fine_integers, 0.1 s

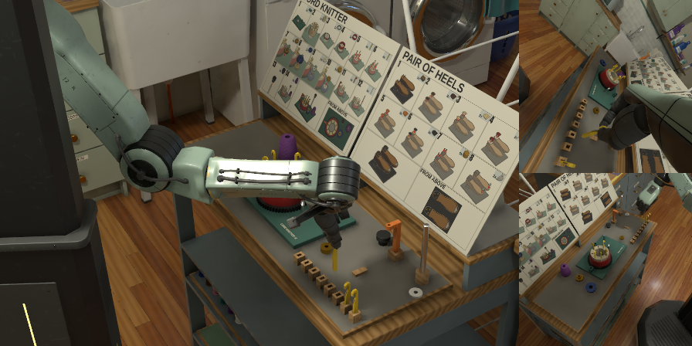R 49 -552 159, 7 -23 -97, 96 28 0, 0, tips 19 46 148, 22 65 150, 8 53 76, -14 50 68. Base. Camera -1246 -460 1202, 83 3 -56, 0 -100 -5
4870,-55236,15873,17659,23533,-2148,0,1926,4635,14770,2210,6457,15000,817,5328,7603,-1372,5036,6818,0,0,0

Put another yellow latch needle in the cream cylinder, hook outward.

7566,-54567,18055,19496,22093,-2218,52,2101,5559,14493,2425,5485,14640,816,5341,7567,-1369,5050,6776,0,2,-2
